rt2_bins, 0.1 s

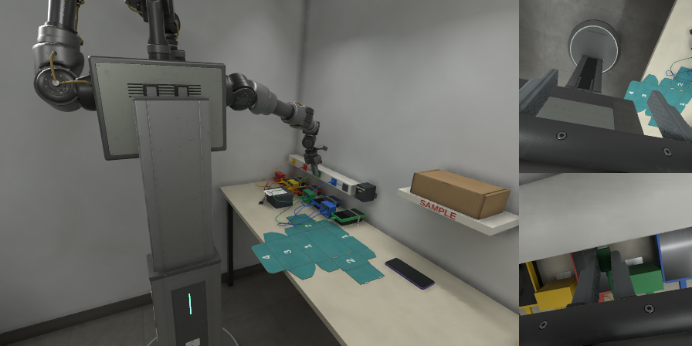R 325 -849 160, -1 -31 -95, -100 2 0, 15. L 260 -56 640, 0 0 -100, 0 -100 0, 110. Base. Camera -855 106 653, 85 -42 -32, -44 -90 3

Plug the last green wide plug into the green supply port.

0 128 127 128 128 128 128 254 128 128 128 128 128 128 0 128 128 128
